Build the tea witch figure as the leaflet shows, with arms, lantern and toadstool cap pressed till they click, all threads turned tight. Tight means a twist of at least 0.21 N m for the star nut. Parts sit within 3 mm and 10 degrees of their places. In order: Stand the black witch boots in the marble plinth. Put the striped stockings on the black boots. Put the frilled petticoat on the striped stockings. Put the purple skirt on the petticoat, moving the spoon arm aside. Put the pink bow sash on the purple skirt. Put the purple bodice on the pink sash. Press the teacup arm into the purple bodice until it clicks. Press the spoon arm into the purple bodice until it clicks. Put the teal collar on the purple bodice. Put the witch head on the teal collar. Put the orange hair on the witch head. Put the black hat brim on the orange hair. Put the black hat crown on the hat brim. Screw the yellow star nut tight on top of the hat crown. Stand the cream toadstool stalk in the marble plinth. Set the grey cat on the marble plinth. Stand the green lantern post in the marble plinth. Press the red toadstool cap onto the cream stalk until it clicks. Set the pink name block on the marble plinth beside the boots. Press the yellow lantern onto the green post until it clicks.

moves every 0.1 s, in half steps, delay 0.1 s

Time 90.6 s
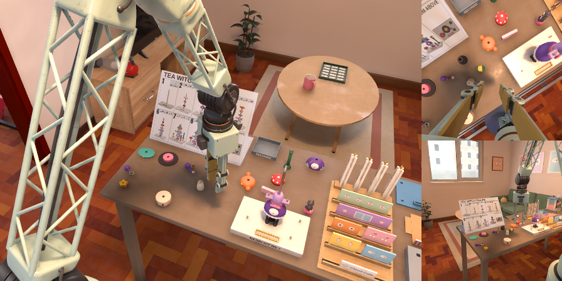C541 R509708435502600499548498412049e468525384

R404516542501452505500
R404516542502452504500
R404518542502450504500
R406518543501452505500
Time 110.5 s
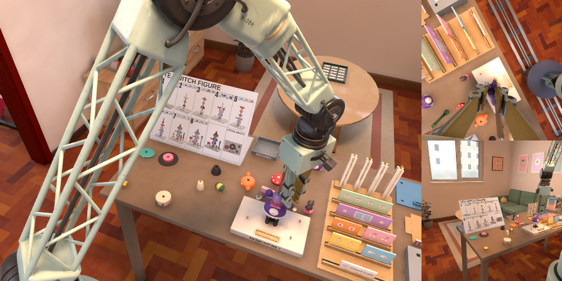C541 R568696407500600500415500448021e493530366

hold
hold
R500506500
R500512500500502500517
R500510500
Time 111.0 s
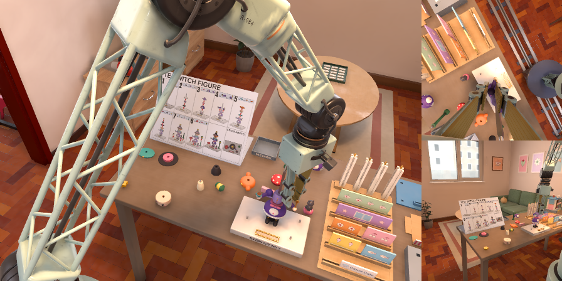C541 R568695407500600500415500448022e493530366

hold
hold
hold
hold
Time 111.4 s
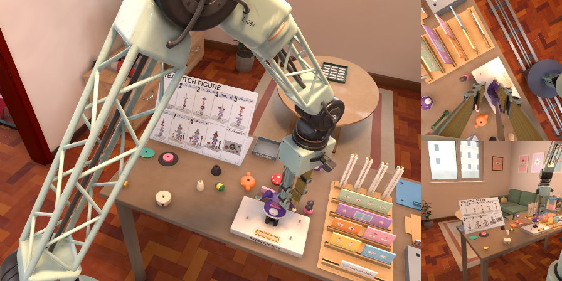C541 R568696407500600500414500449039e494530366

R501496498
R503478486
R504456477500498500500
R483442497500494500500
R459444532500488500540
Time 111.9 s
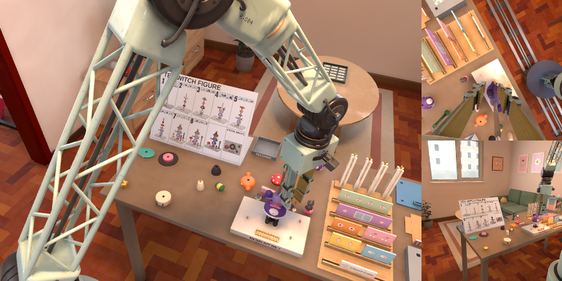C541 R569692404500600500414500448039e491528363

R439464562497486501540
R432486574497488501540
R426504580499488502539
R421510577501488503500
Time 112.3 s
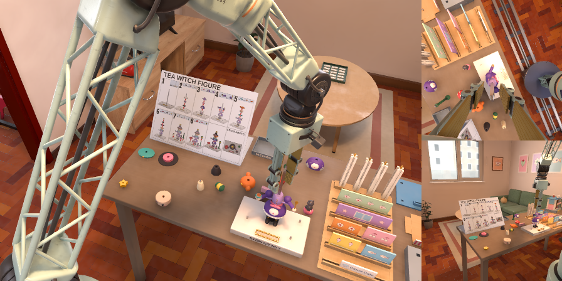C541 R558684415501600499419500441056e481524366

R419518576501488503500
R418522571502488504500
R416526567503488502500
R415530564503488502500
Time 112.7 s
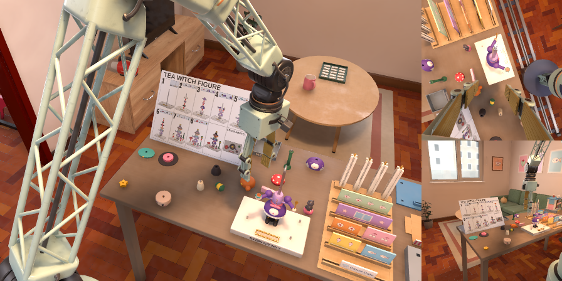C541 R540687431501600498425500434082e474523374

R411532562502488504500
R413534559502488504500
R413534559504488505500
R413534556504488505500
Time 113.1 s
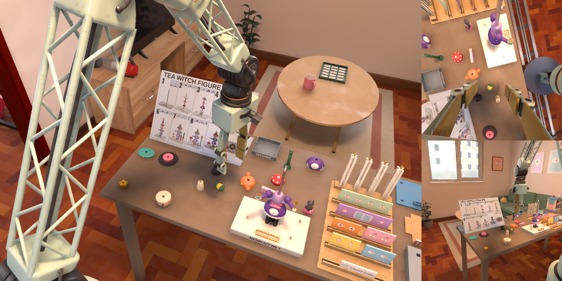C541 R522693445502600498431500428082e467524383

R412534558502488504500
R412534558502488504500
R413536559502488504500
R413534556502490504500
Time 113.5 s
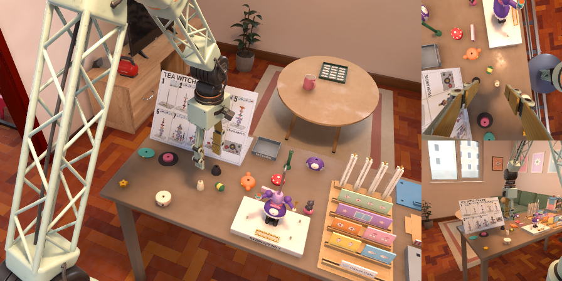C541 R503700457502600498438500422082e461527392

R412536558502488504500
R412534558504488505500
R413534559504488505500
R412534558502488504500
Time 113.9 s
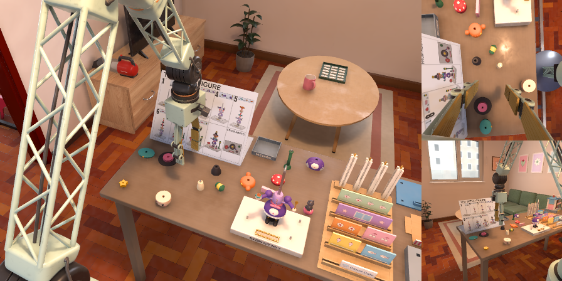C541 R486707468502600498444499417082e454531403

R411536559502488504500
R412536558502490504500
R414534557502490504500
R413536559502488504500
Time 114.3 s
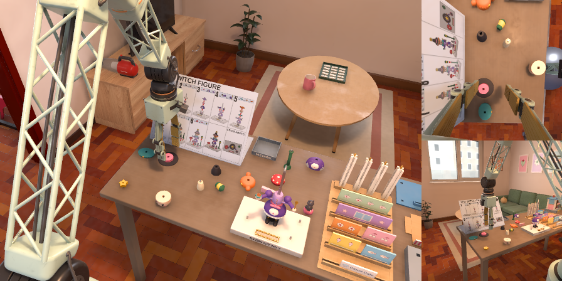C541 R467714480502600498451499413082e445536415

R414534557504488505500
R419532553505490503500
R436526539503492502500
R455518530502494504500
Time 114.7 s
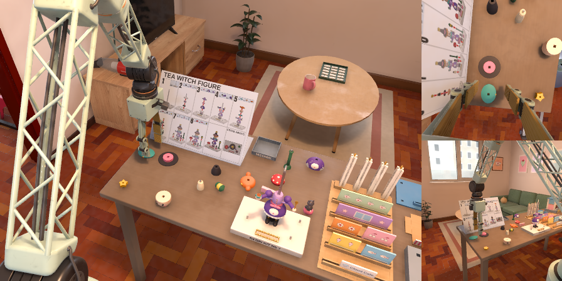C541 R447722494501600499460499409082e435542426

R479510516
hold
hold
hold
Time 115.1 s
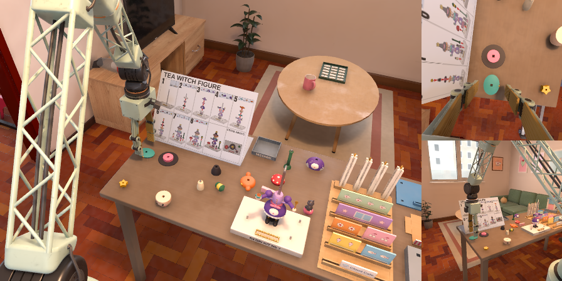C541 R441724498501600499462499408082e432545429

R500520500
R500538500
R499542502
R500532500
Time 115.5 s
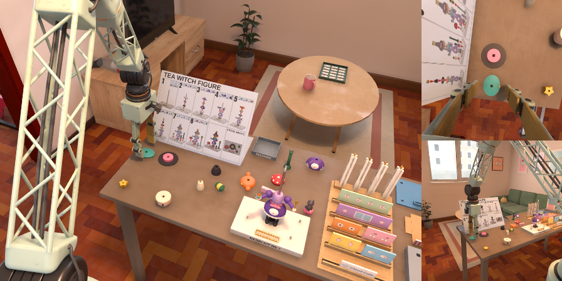C541 R441727498500600500462500408082e433547432

R500518500
hold
hold
hold
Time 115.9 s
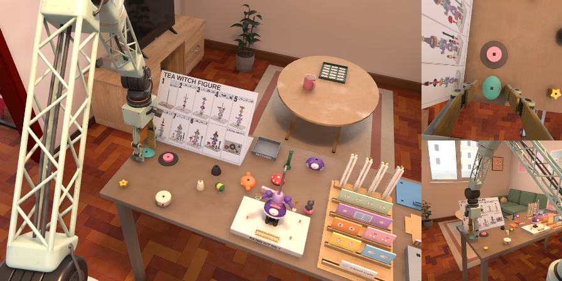C541 R441733498500600499462499408082e433549434

R500500500500500500468
hold
hold
hold
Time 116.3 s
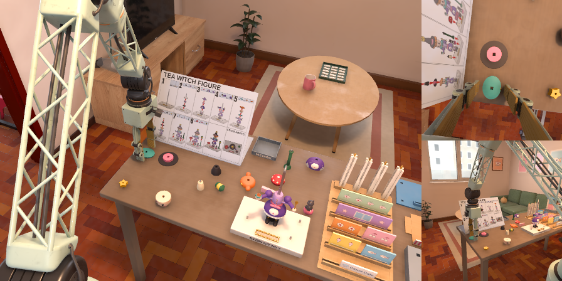C541 R441733498500600500462500408070e433549434

hold
hold
R501496498
R507474495500500500495
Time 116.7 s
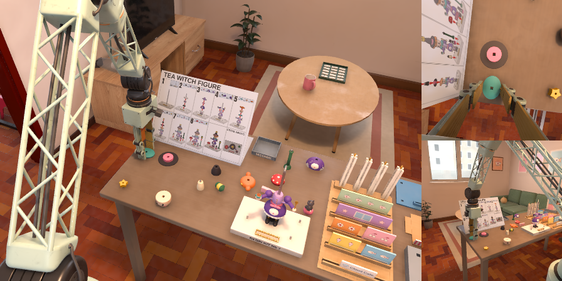C541 R441733498500600500462500408055e433549434

R517450487
R538438469
R562442452
R577446443
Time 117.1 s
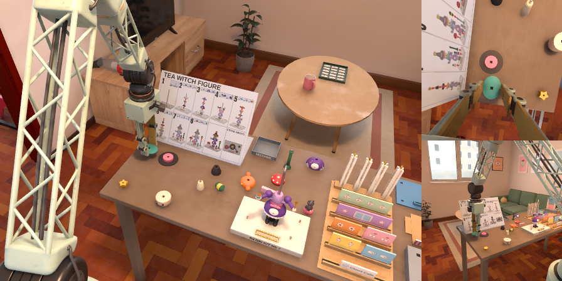C541 R447723493500600501462501407055e435543427

R580450440
R582452441
R579450442
R578448444
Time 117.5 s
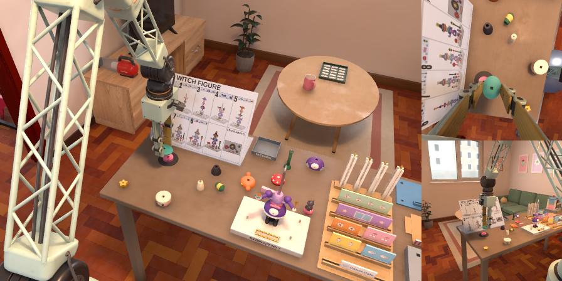C541 R462713482499600501462501407055e444534412

R578446444
R580446445
R580446445
R580446445
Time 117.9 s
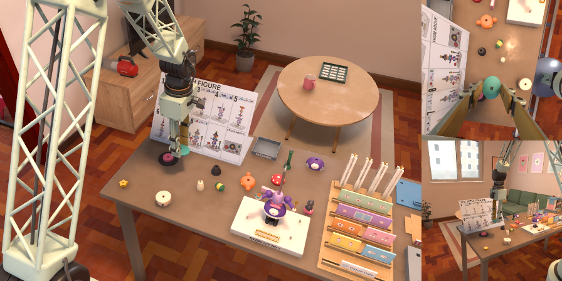C541 R482700468499600501462501407055e451527398

R578446444
R579446446
R580448445
R580446445
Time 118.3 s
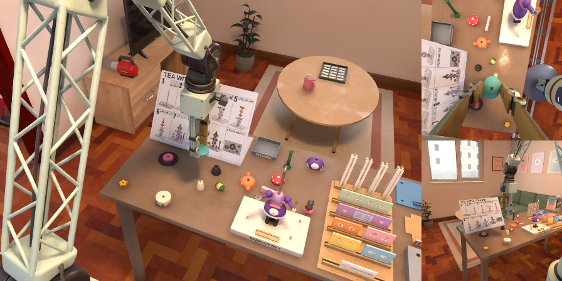C541 R499688456499600501462501408055e455522384

R580446445
R580446445
R580448445
R580446445
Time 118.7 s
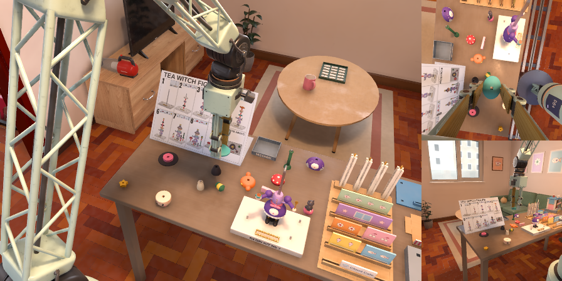C541 R514677445499600501462501407055e458518373

R580446445
R581450443
R582454441
R584460442
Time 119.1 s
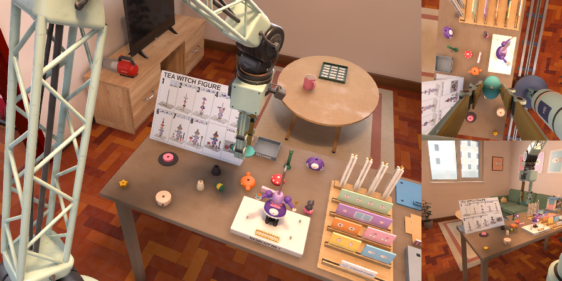C541 R533665431499600501462501407055e461516364

R587466441
R588476440
R584486442
R568496454
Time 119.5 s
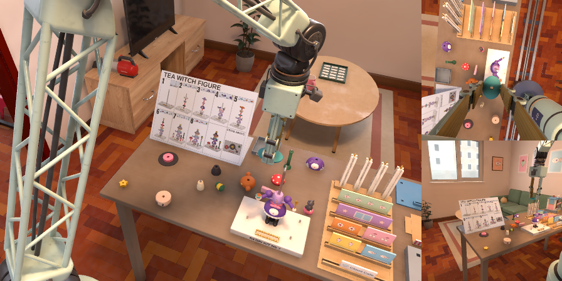C541 R552658418498600501462500407055e466517359

R546500469
R522502485
R507500495
hold
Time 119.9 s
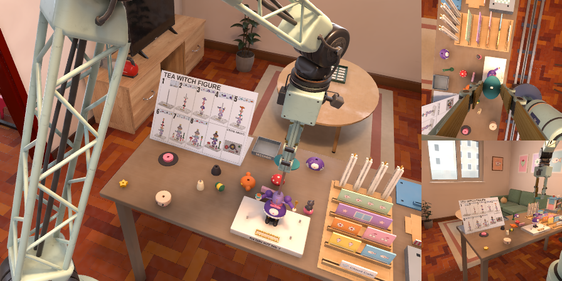C541 R560658412499600500462500408055e472518357

hold
hold
R502508501
R502516501500502500500
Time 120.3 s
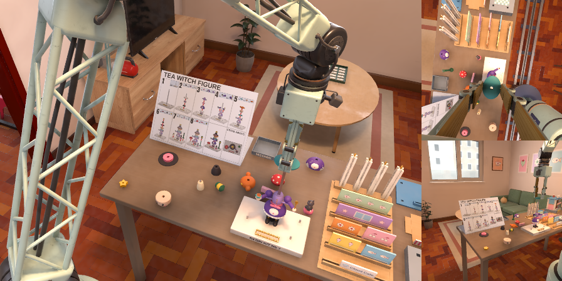C541 R560658412500600500462500408055e471518357

R502522501
R500524500
R500528500
R500530500
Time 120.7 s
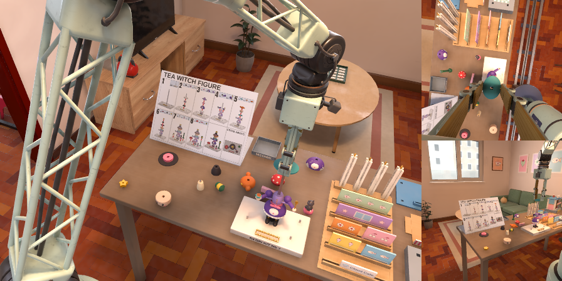C541 R560662413500600499461499408055e473519359

R500532500
R500536500
R500552500
R500568500
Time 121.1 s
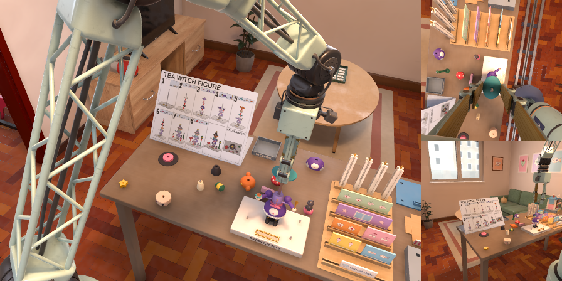C541 R560669412500600499461499408055e476521360

R500578500
R500570500
R500554500
R500536500
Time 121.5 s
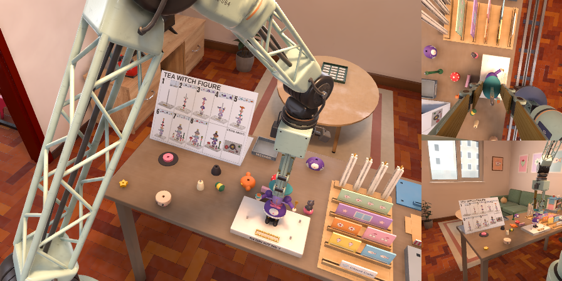C541 R560685412499600499461499408055e483525365

R500524500
R500520500
R500510500
hold
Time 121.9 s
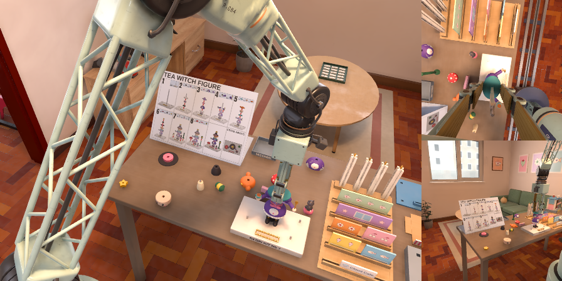C541 R560692412500600499461499408055e486527367

R500502500
hold
R500502500500500500517
hold
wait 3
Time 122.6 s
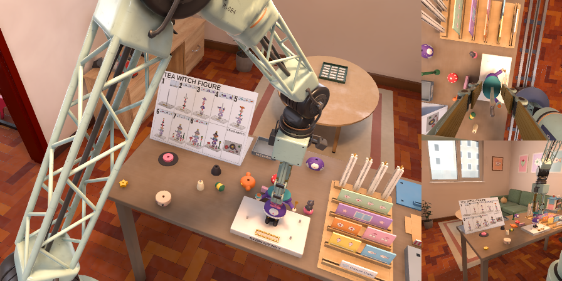C541 R560692412500600500461500408066e487527367

hold
R497498501
R476488505
R453482510500498500510
R424488516500496500500
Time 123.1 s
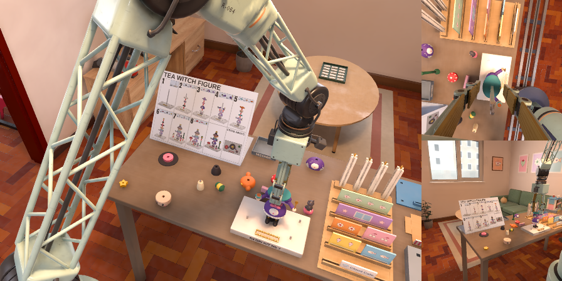C541 R559691413500600500461499408072e485526367

R407502521500494500500
R399514523
R401524524501496503500
R403532525501494503500
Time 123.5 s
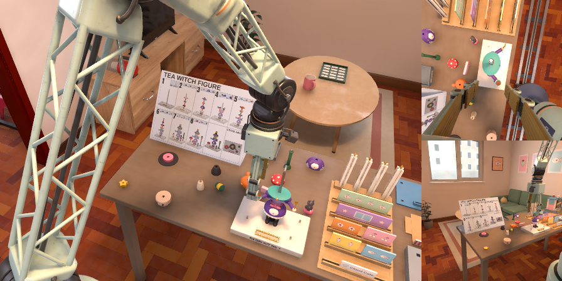C541 R539691417501600499464500407082e473521367

R402536522501494503500
R402538522501496505500
R404540523501496505500
R406540522502496504500
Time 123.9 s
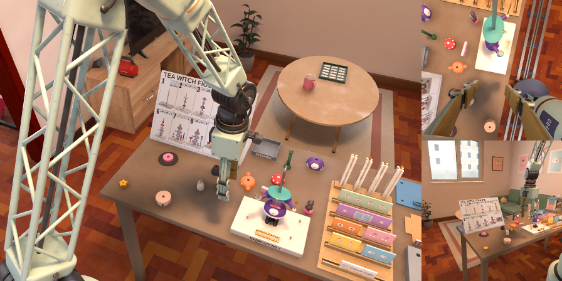C541 R521697421502600499467500406082e466520372

R404540523502496504500
R405540521501494505500
R404540523
R404540523502496504500
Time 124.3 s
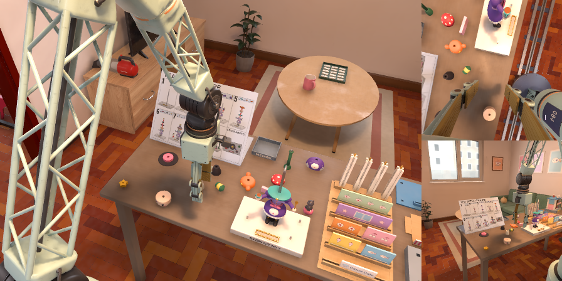C541 R497707427502600499471500404082e460521379

R404540523502496504500
R406540522501496505500
R414536522501494505500
R431528516
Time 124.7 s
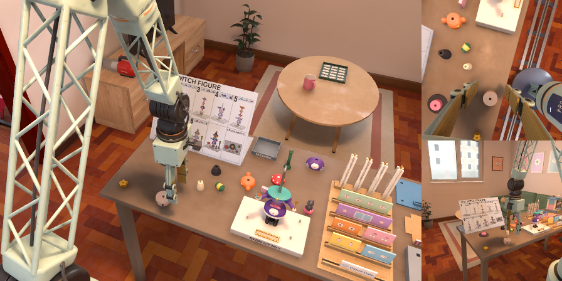C541 R477716432502600499473500404082e453523390

R453520510
R478510506
hold
hold
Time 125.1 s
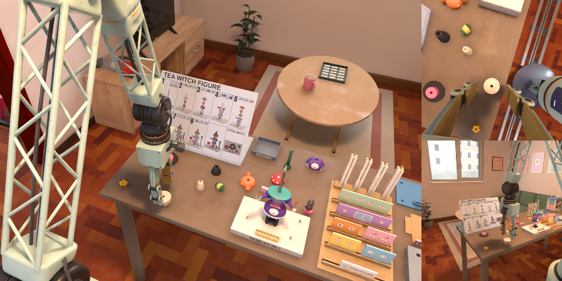C541 R466720435502600499475500403082e448525396

hold
R500516500
R500530500
R499536502
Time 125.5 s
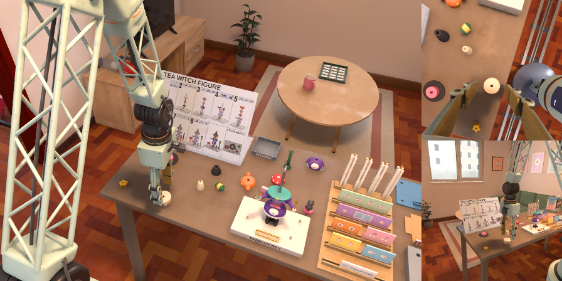C541 R466721434500600500475500403082e450526397

R498532499
R500528500
R500522500
R500510500
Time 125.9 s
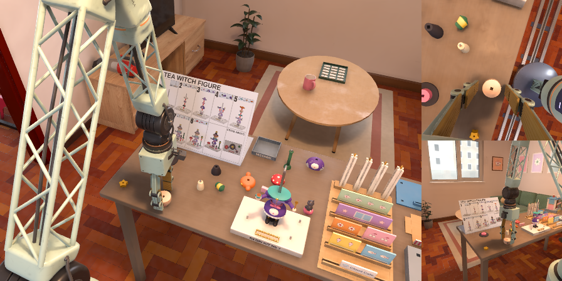C541 R466729434500600499475499403082e453531404

hold
hold
hold
R500500500500500500468
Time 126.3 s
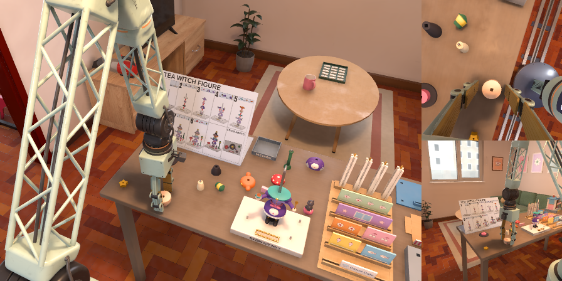C541 R466730434500600500475500403082e454532405

hold
hold
hold
hold
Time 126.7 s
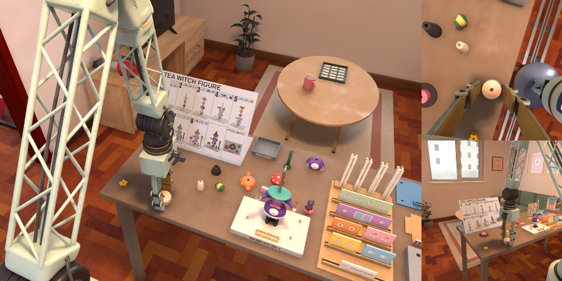C541 R466730434500600500475500403060e454532405

hold
R500496500
R503474499
R507448500
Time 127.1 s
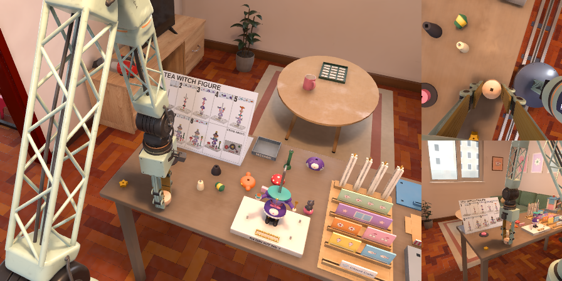C541 R466730434500600500475500403053e453531405

R521422496500498500500
R535410490
R551408483
R563416483
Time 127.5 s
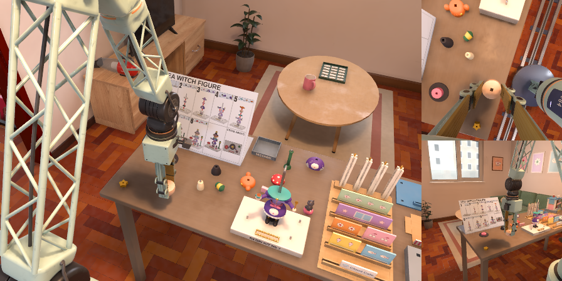C541 R472712433500600501476501403053e449522389

R573424482
R580430481497498498500
R585436480
R586440478
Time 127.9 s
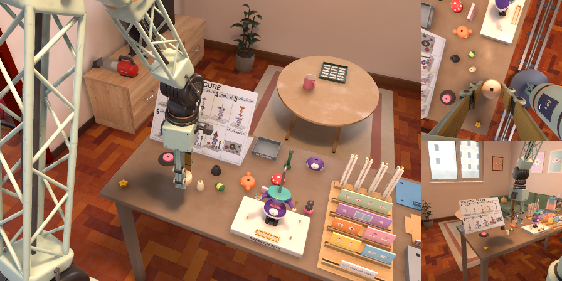C541 R487695429498600501477501403053e449516371

R587440476498498496500
R587440476
R587440476
R588442479
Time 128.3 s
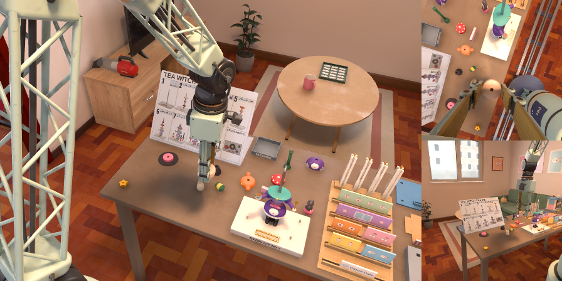C541 R506682424498600501478501402053e451514362

R591442478498498496500
R591444478
R594450478
R595454479496498495500
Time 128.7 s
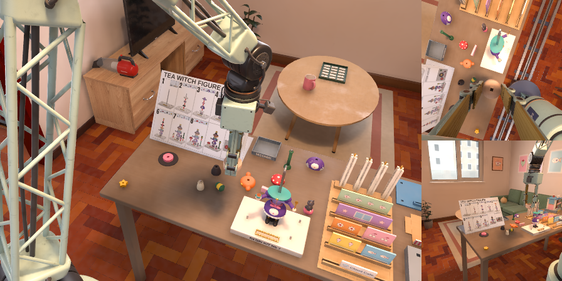C541 R525669419498600501479501402053e455513357

R597456480
R597458480
R599464481
R593468482499498497500
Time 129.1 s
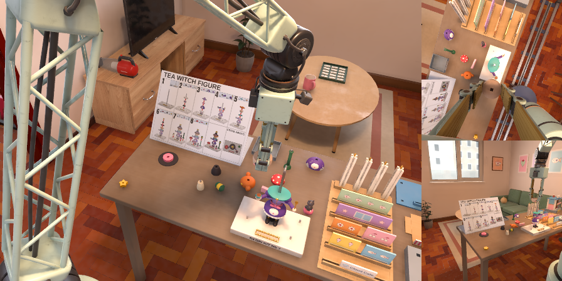C541 R543660415499600501480500402053e462515356

R574478487
R552486490
R526496494498500496500
R508500498
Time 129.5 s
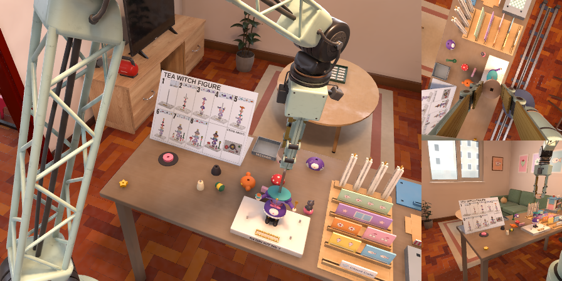C541 R560654412499600501481500402053e470517356

hold
hold
R502508501500498500500
R502516501
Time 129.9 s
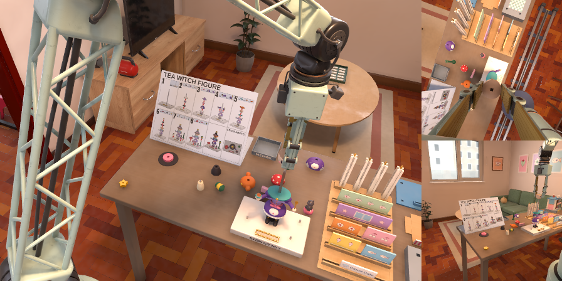C541 R560655412500600500481500402053e470518357

R502524501500498500500
R500528500
R500532500
R500534500
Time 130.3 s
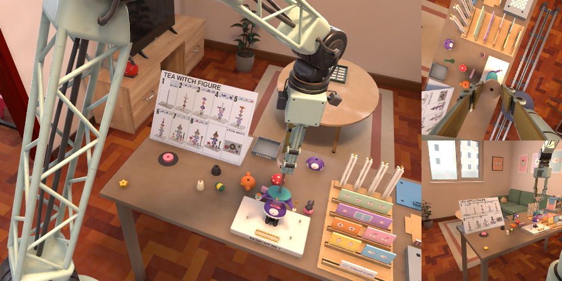C541 R560660412500600499483499401053e472519358

R500540500
R500550500
R500566500
R500578500
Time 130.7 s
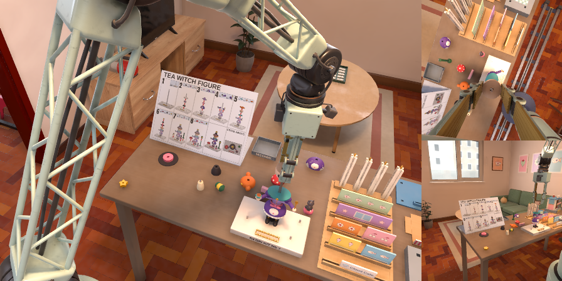C541 R560670412500600500483500401053e476520360

R500570500
R500548500
R500530500
R500524500
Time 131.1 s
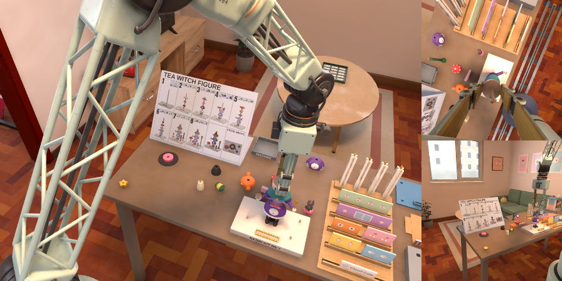C541 R560684412500600500483499401053e482524364

R500512500
hold
hold
R500502500500500500518
hold
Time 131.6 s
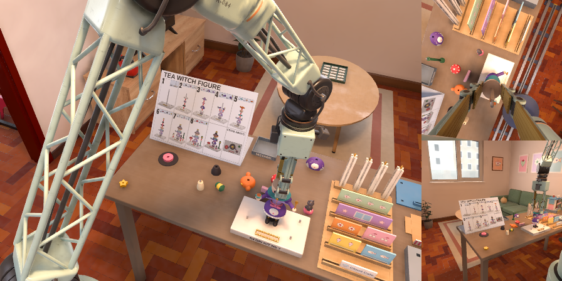C541 R560686412500600500483500401053e484525365

hold
R500500500
hold
hold
R490498506500506500500
